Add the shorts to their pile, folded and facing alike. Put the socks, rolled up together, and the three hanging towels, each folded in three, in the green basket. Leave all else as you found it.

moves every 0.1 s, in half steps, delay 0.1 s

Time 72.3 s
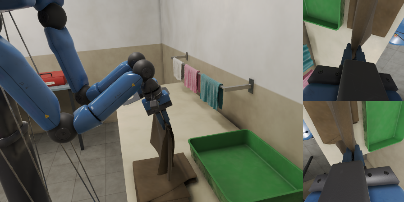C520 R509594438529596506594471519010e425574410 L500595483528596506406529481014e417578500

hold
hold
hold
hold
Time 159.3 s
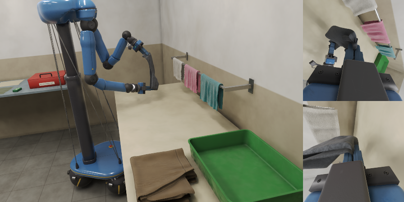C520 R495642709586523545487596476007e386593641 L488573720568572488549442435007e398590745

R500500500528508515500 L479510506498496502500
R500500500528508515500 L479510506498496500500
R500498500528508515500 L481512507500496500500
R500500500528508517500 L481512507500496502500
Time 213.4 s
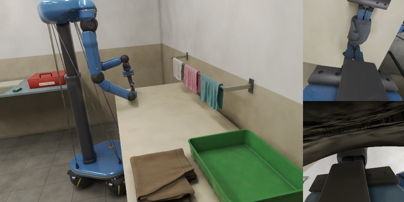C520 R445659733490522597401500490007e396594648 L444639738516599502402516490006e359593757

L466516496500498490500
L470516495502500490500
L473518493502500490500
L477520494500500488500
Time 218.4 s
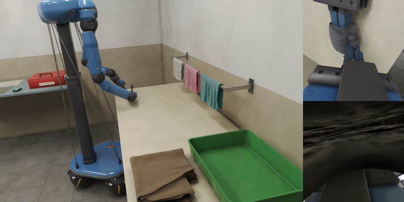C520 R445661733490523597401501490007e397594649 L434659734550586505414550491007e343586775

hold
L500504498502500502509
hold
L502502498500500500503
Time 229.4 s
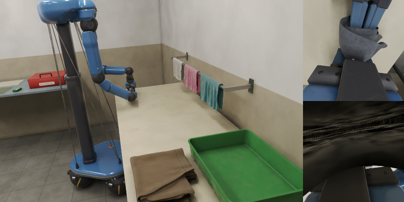C520 R445660733490522597401500490007e397594649 L445667739500600500401500490039e367594755

hold
L500498500500500500497
hold
L500500500500498500497
hold
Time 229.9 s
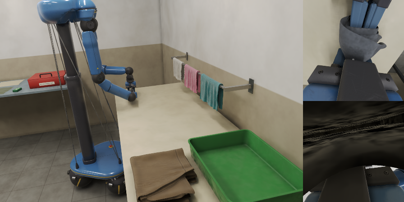C520 R445660733490522597401500490007e397594649 L445666739500600500401500489035e367594755

L500500498500500500497
hold
L500500498500500500497
hold
L500500500500500500497
hold
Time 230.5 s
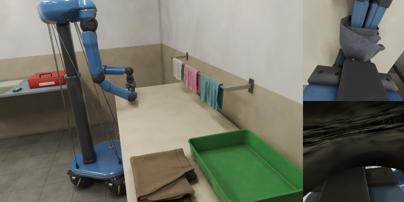C520 R445660733490522597401500490007e397594649 L445667739500600500401500489032e367594755

L498500498500500500497
hold
L500500498500500500497
hold
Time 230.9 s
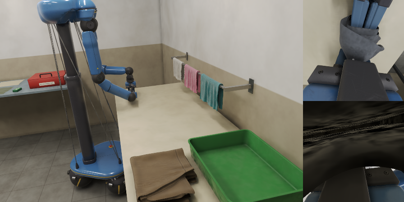C520 R445660733490522597401500490007e397594649 L445667739500600500401500490030e367594755

L500500498500500500497
hold
L498500498500500500497
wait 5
R501498504500500500510
R501498504500500500506
hold
hold
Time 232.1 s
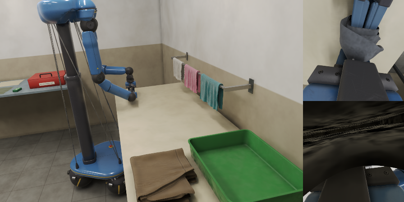C520 R445660733490522597401500490007e397594649 L445666739500600500401500490028e367594755

hold
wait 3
R502498502
R502498498
R503498496 L498500498500500500497
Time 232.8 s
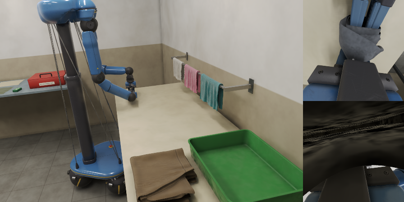C520 R445660733490522597401500489011e397594649 L445666739500600500401500489028e367594755

R503496494
R504496490 L498500500502500500497
R502496488 L498500500502500502497
R502496486
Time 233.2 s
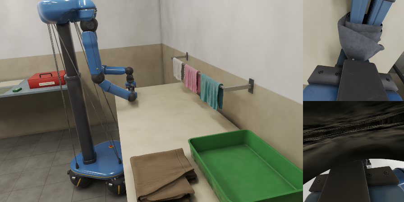C520 R445660731490522597401500489012e396594648 L445666739500600501401500489025e368594755

R503496484 L498500502500500500500
R501496484
R501496484
R501496482 L500500500
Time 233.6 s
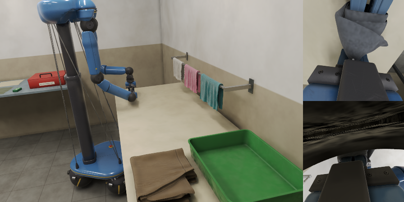C520 R445659728490522597401500490012e395594648 L445666739500600501401500489024e368594755

R503494482
R503496482
R500498488
R499498496
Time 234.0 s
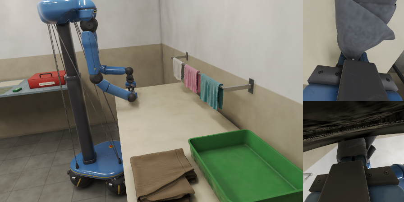C520 R446658724490522597401500490012e393594647 L445667739500600501401500489024e368594755

hold
hold
hold
hold
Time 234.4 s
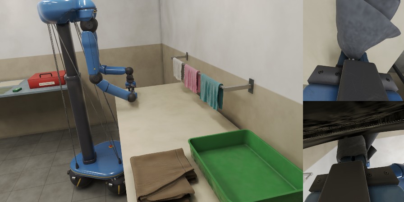C520 R446658724490522597401500490012e393594647 L445666739500600501401500489024e368594755

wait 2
L500498500500500500523
L500498500500500500540
L500498498500500500540
L498498498500500500540
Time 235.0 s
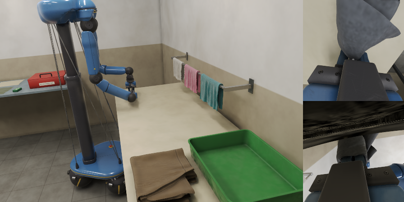C520 R446658724490522597401500490012e393594647 L445666739500600501401500489041e368594755

L498498498500500500540
L498500498498500500532
L501500494
L502498488500500500500
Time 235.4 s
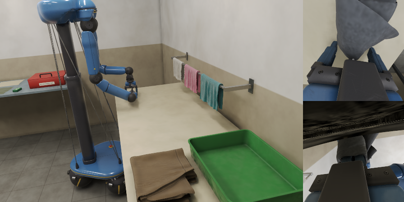C520 R446658724490522597401500490012e393594647 L444666739500600500401500489094e367594755

L501498480
L502500474
L503500470
L504498468
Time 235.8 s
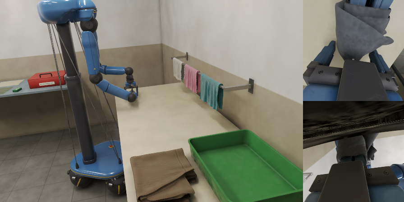C520 R446658724490522597401500490012e393594647 L445666734500600500401500489094e369594755

L503498480
hold
hold
hold
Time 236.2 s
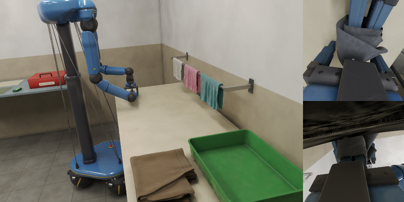C520 R446658724490522597401500490012e393594647 L446666731500600500401500489094e371594754

L498500500
L498500500500500500495
hold
hold
L500500500500500500495
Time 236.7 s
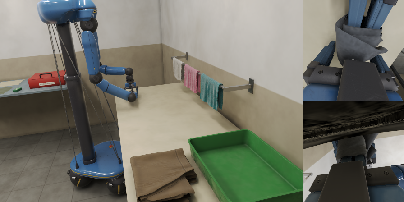C520 R446658724490522597401500490012e393594647 L445666730500600500401500489089e370594755

L500500500500500500495
L500498500500500500495
L500498500500500500495
L500500500500500500495
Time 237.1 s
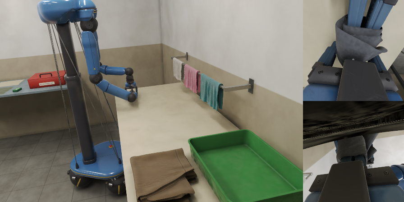C520 R446658724490522597401500490012e393594647 L445666731500600500401500489079e370594755

L500500500500500500495
L500500500500500500495
L500500500500500500495
L500500500500500500495
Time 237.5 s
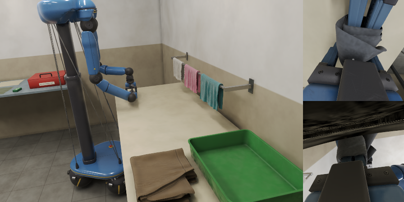C520 R446658724490522597401500490012e393594647 L445666731500600500401500489069e370594754

L500498500500500500495
L500498500500500500495
L500500500500500500495
L500500500500500500495
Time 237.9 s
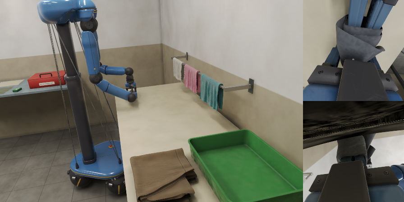C520 R446658724490522597401500490012e393594647 L446666731500600500401500489059e370594754

L500500500500500500495
L500500500500500500495
L500500500500500500495
L500500500500500500495
